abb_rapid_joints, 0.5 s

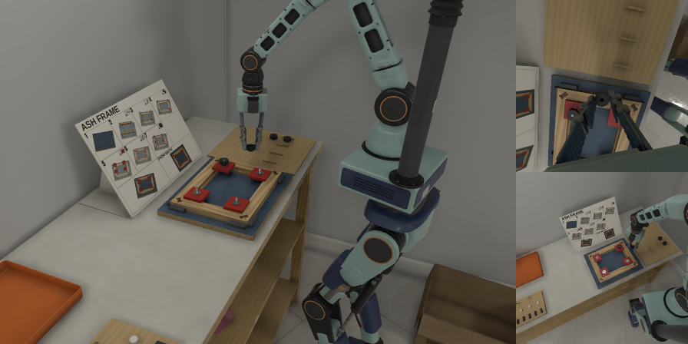R joints -13 24 5 116 -5 39 -111, 441 125 102, 1 -1 -100, -75 -67 0, 29. Torso joints 400. Base. Camera -371 1191 772, 51 -70 -50, -80 -61 4
MoveAbsJ [-12.8,24.4,5.4,116.3,-4.5,39.2,-110.5], vmax, fine, tool0;
g_MoveTo 29.5;
Set_torso [400.5];
Set_base [0.0,0.0,0.0];

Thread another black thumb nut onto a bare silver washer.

MoveAbsJ [-8.5,20.4,18.5,125.4,-11.4,35.8,-148.1], vmax, fine, tool0;
g_MoveTo 20.9;
Set_base [-0.1,0.1,0.0];
